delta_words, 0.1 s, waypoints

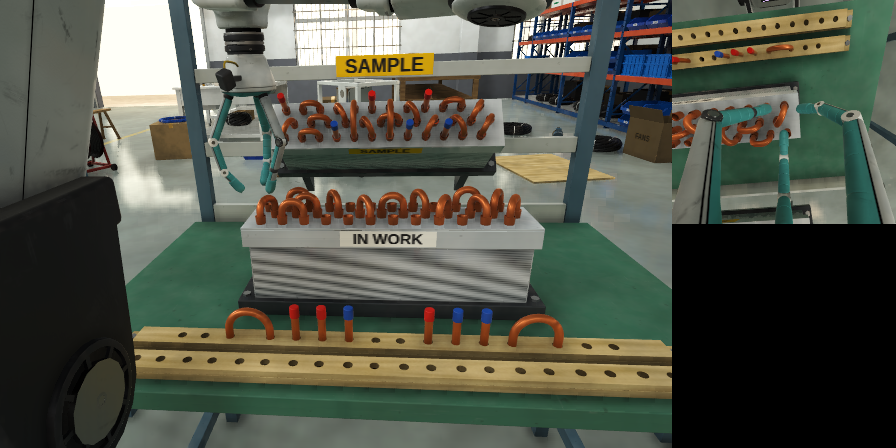R -138 192 698, -1 100 0, -76 -1 65, 44, tips 0 -29 200, 25 14 200, -25 14 200. Base. Camera 405, -1 36 93, 100 3 0

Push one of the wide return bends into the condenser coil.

R left 8 down 5 near 41 cw 16 open 1t500500500i500500500m500500500
